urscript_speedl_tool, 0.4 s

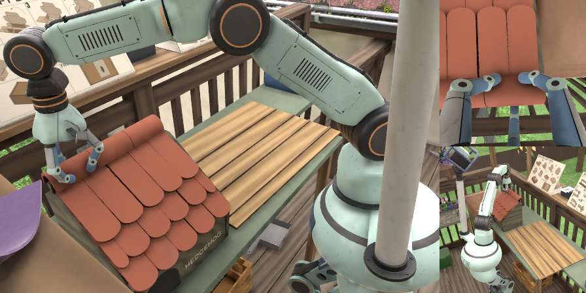R -326 428 552, -2 100 -2, -95 -2 -31, 52, tips 0 -32 145, 24 6 143, -38 26 147. Base. Camera 728, -3 57 82, 100 4 0

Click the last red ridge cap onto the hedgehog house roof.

speedl(in_tool([0.000, 0.001, 0.010, 0.00, 0.00, 0.00]), a=5)
rq_move(122)
set_thumb([0.000, -0.064, 0.012])
set_index([0.071, 0.024, 0.015])
set_middle([-0.093, 0.062, 0.021])
set_base([0.000, 0.000, 0.000])
